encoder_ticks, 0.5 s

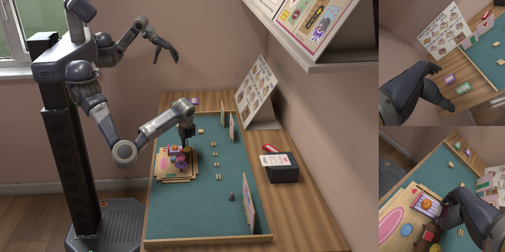R joints 44 53 -71 91 74 -89 -52, 452 -135 866, 0 -16 -99, 2 99 -16, 21, tips 15 22 125, 15 72 126, 7 44 66, -10 42 59, -22 40 53. L joints 91 76 -49 119 83 -98 19, 367 368 1090, 0 0 -100, -100 0 0, 96, tips 15 12 123, 21 -106 124, 4 -106 125, -13 -107 122, -28 -104 102. Torso joints 561. Base. Camera 479 -1437 1697, 0 87 -49, 100 -2 -4
2554,2653,1242,3079,2890,1040,1455,21,15,22,125,15,72,126,7,44,66,-10,42,59,-22,40,53,3083,2918,1495,3402,2991,932,2266,96,15,12,123,21,-106,124,4,-106,125,-13,-107,122,-28,-104,102,561,0,0,2048

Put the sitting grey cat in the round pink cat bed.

2550,2661,1249,3084,2896,1033,1464,24,15,20,124,15,73,126,6,44,73,-10,40,63,-21,38,57,3084,2918,1495,3402,2991,932,2266,96,15,12,123,21,-106,124,4,-106,125,-13,-107,122,-28,-104,102,561,0,0,2048
